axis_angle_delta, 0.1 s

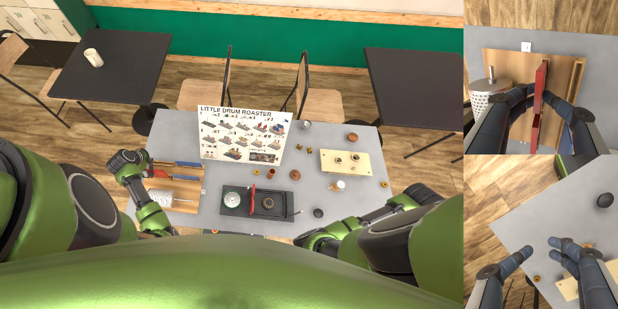R 222 -601 166, -1 0 -100, 41 91 -1, 23, tips 0 -21 145, 12 20 146, -12 20 147. L 352 417 85, -11 0 -99, 99 -1 -11, 3, tips 0 9 145, 12 -10 147, -12 -11 146. Base. Camera 91 5 957, 40 4 -91, 10 -100 0

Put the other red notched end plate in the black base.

right position: 0.0 0.0 0.0; gripper: 2.3; thumb: 0.0 -0.1 0.0; index: 0.0 0.0 0.0; middle: 0.0 0.0 0.0
left position: 0.0 0.0 0.5; gripper: 0.0; thumb: 0.0 -2.3 -1.4; index: 0.0 2.0 -1.0; middle: 0.0 1.7 -0.9
base: 0.0 0.0 0.0
